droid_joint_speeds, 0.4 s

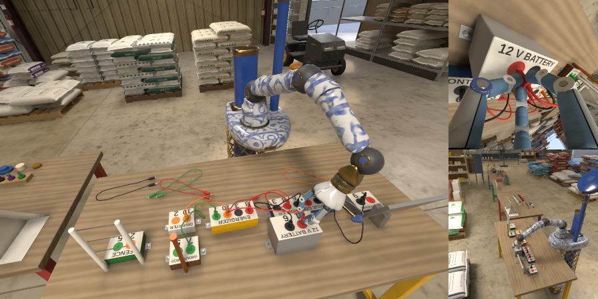R joints -20 60 -12 61 -22 68 112, 651 11 134, 1 -52 -85, 2 -85 52, 8, tips 0 -10 144, 12 5 146, -12 4 145. Torso joints 580. Base. Camera 1004 -273 714, -80 8 -60, 14 99 -6

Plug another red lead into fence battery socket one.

[-0.15, -0.27, -0.01, 0.31, -0.03, -0.02, 0.03, 1.00, 0.000, -0.001, 0.002, 0.000, 0.000, 0.000, 0.000, 0.000, 0.000, 0.000, 0.000, 0.000, 0.000]
